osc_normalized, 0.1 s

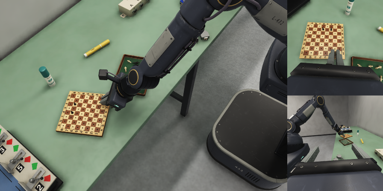R 453 -62 215, -9 99 -7, 100 8 -2, 110. L 534 574 35, 59 29 -75, 45 -89 0, 6. Camera 134 809 755, 36 -39 -85, -79 -61 -5

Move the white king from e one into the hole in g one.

[0.000, 0.000, 0.000, 0.000, 0.000, 0.000, -1.00, 0.000, 0.000, 0.006, 0.000, 0.000, 0.000, 0.62]
